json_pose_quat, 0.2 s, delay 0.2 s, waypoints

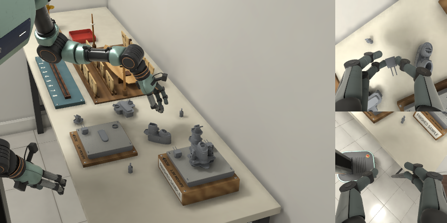R 300 -201 139, 25 55 -79, 97 -11 23, 57, tips 0 -38 145, 12 37 147, -12 37 147. L 469 385 94, 41 17 -90, 6 -99 -16, 21, tips 0 17 146, 12 -27 146, -12 -16 147. Base. Camera 880 -1172 1041, -21 83 -52, 97 25 1
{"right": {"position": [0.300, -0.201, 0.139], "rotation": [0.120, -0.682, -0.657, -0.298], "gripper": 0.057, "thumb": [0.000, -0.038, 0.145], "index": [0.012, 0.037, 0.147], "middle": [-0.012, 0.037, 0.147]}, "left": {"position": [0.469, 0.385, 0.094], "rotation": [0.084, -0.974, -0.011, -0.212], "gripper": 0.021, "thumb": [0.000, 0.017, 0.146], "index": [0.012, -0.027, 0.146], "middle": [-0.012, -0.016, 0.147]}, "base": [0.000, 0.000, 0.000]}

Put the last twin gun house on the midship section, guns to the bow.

{"right": {"position": [0.300, -0.202, 0.139], "rotation": [0.122, -0.681, -0.657, -0.298]}, "left": {"position": [0.435, 0.362, 0.101], "rotation": [0.049, -0.964, 0.139, -0.222], "gripper": 0.006, "thumb": [0.000, 0.008, 0.143], "middle": [-0.012, -0.002, 0.142]}, "base": [0.000, 0.000, -0.001]}
